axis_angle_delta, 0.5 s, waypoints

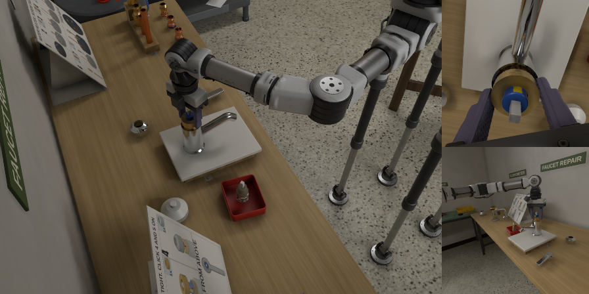R 822 -137 164, 1 0 -100, -41 91 0, 50. Base. Camera 1055 677 1068, -23 -59 -78, -91 41 -4

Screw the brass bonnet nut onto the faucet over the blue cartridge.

position: 0.0 0.0 -0.2; rotation: 0.01 0.01 -1.00 55.0; gripper: 4.0
base: 0.0 0.0 0.0
